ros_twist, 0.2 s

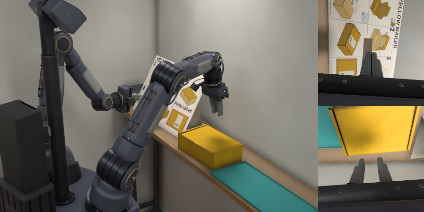R 594 -201 197, 20 -5 -98, 22 98 0, 25. L 536 191 173, 98 6 -17, 17 -4 98, 0. Base. Camera -830 -1256 939, 66 64 -38, 69 -72 -1

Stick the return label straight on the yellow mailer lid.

right_twist: {linear: {x: 0.000, y: 0.000, z: 0.000}, angular: {x: 0.00, y: 0.00, z: 0.00}}
right_gripper: {position: 0.025}
left_twist: {linear: {x: -0.052, y: -0.232, z: 0.000}, angular: {x: 0.00, y: 0.00, z: 0.00}}
left_gripper: {position: 0.000}
cmd_vel: {linear: {x: 0.000, y: 0.000}, angular: {z: 0.00}}
